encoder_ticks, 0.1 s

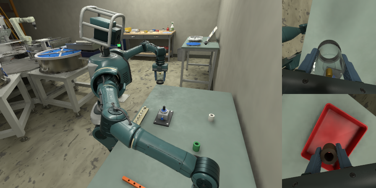R joints 109 82 -124 52 -85 71 -144, 366 -744 76, 8 -18 -98, -92 -40 0, 32. L joints 102 39 -90 117 101 -92 149, 380 122 177, 0 0 -100, 95 -32 0, 54. Torso joints 424. Base. Camera 194 -926 645, 3 87 -49, 100 -6 -5
3292,2981,634,2635,1082,2854,410,32,3204,2495,1019,3377,3199,997,3742,54,424,0,0,2048

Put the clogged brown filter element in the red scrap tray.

3232,2968,624,2621,1128,2799,405,0,3204,2494,1019,3377,3199,997,3742,44,424,0,0,2048
